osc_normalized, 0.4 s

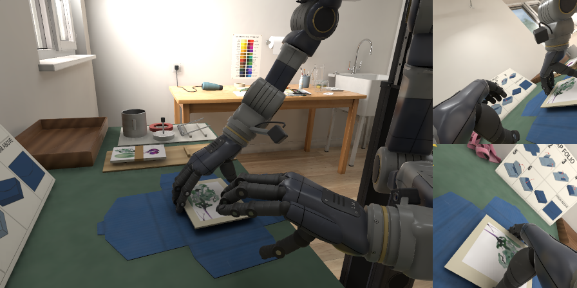R 410 93 13, 3 -3 -100, 97 25 2, 96, tips 16 -22 118, 21 112 121, 4 108 124, -13 110 120, -28 104 103. L 381 289 93, 66 -40 -64, -55 34 -77, 70, tips 15 -4 124, 21 -89 125, 4 -89 125, -13 -90 122, -28 -92 108. Base. Camera 476 591 317, -15 -93 -33, -99 15 2

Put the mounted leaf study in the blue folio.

[0.002, -0.001, -0.005, 0.000, 0.000, 0.000, -1.00, 0.006, -0.045, -0.029, 0.001, 0.052, -0.029, -0.002, 0.042, -0.023, 0.000, 0.046, -0.025, 0.000, 0.023, -0.019, 0.000, 0.000, 0.000, 0.000, 0.000, 0.000, -0.47, 0.000, 0.000, 0.000, 0.000, 0.000, 0.000, 0.000, 0.000, 0.000, 0.000, 0.000, 0.000, 0.000, 0.000, 0.000, 0.000, 0.000, 0.000]
